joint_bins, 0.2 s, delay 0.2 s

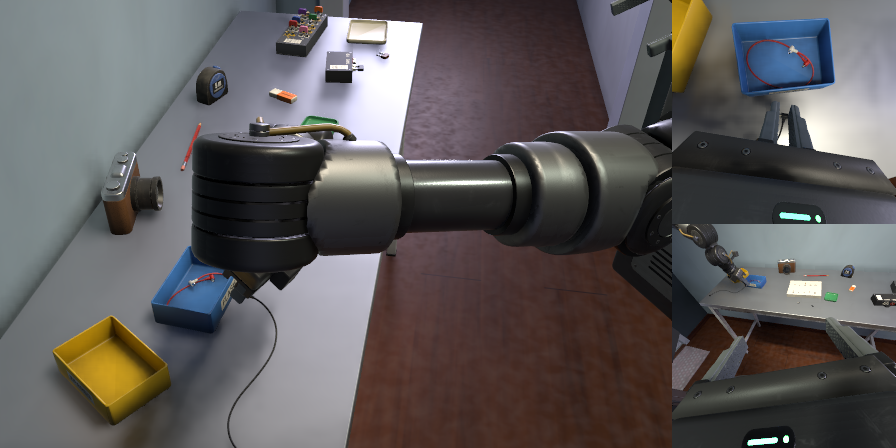R joints 77 46 -39 141 -62 1 -73, 423 -83 308, 27 87 -42, 96 -24 13, 110. L joints -1 104 -21 128 -53 -28 -26, 382 575 49, 40 26 -88, 54 -84 0, 14. Torso joints 625. Camera -326 758 729, 72 -33 -62, -41 -91 0

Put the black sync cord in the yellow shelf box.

128 128 128 128 128 128 128 255 147 150 120 135 127 143 126 1 128
